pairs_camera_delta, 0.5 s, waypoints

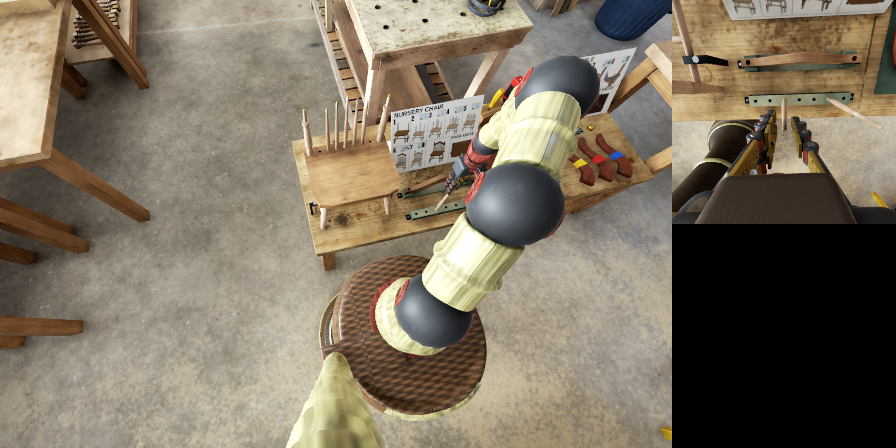R 455 -145 1129, 0 37 93, 97 -22 9, 24. Base. Camera 1236, 0 -36 -93

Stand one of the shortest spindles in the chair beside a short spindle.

position x=+0 y=+3 z=+8 rotation rx=+0.7 ry=+0.1 rz=+0.0 grip=-16 | base forward=+0 left=+0 turn_left=+0.0
